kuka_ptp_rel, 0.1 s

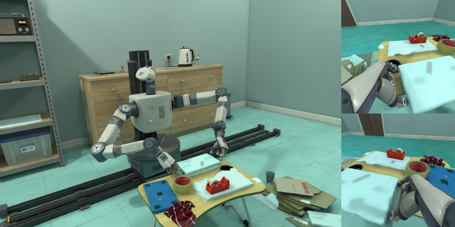R joints 41 46 -51 115 41 -58 76, 547 -98 307, 3 57 -82, 100 -9 -3, 53, tips 13 0 124, 19 94 125, 6 44 75, -10 40 66, -22 40 59. L joints 104 56 -130 109 53 -17 94, 562 175 308, -2 -57 -82, -100 -2 4, 49, tips 13 0 124, 20 -94 125, 5 -35 75, -10 -33 67, -20 -34 61. Torso joints 84. Base. Camera 1568 -718 978, -83 48 -27, 51 86 -5

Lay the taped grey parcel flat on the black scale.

R: GRIP(52.4)
R: SET_index({index_x 1.0, index_y -0.3, index_z -0.1})
L: GRIP(47.4)
L: SET_thumb({thumb_x 3.5, thumb_y -0.1, thumb_z 0.5})
L: SET_index({index_x 1.3, index_y 1.9, index_z 0.6})
